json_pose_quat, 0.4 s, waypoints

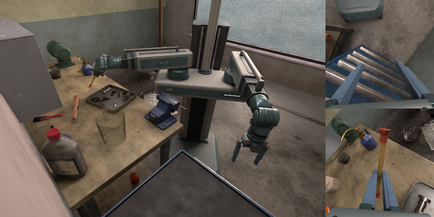R 73 -707 930, -58 -56 -59, -20 80 -57, 11. L 535 170 832, 0 0 -100, 0 100 0, 80. Camera 1046 -109 1446, -79 -12 -60, -16 99 1
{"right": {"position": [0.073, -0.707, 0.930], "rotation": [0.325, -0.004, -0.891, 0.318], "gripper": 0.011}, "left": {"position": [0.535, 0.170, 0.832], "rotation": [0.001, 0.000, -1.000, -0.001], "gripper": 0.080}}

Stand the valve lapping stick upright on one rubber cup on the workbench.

{"right": {"position": [0.064, -0.701, 0.948], "rotation": [0.436, 0.059, -0.865, 0.241], "gripper": 0.009}}
